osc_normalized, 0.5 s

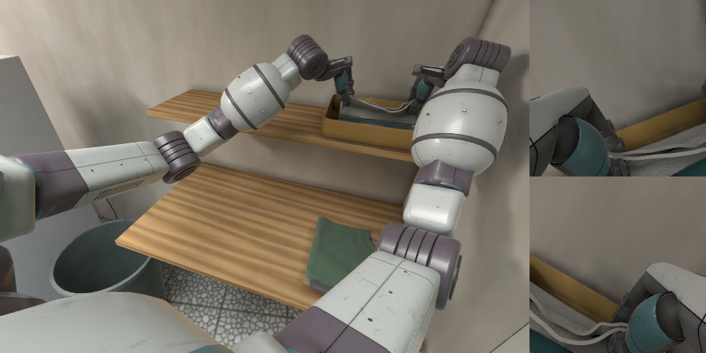R 1015 -237 1252, 34 17 -93, 90 23 37, 0, tips 21 46 155, 30 66 155, 6 65 155. L 971 -42 1254, 41 -31 -85, -91 -12 -40, 0, tips 21 -42 155, 30 -61 155, 6 -63 154. Base. Camera 122 -246 1504, 70 43 -57, 53 -85 2

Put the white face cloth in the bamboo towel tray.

[-0.152, -0.035, -0.110, -0.030, 0.090, 0.001, 1.00, 0.000, 0.000, 0.000, 0.000, 0.000, 0.000, 0.000, 0.000, 0.000, -0.148, -0.035, -0.112, -0.022, 0.096, 0.002, 1.00, 0.000, 0.000, 0.000, 0.000, 0.000, 0.000, 0.000, 0.000, 0.000, 0.000, 0.000, 0.000]
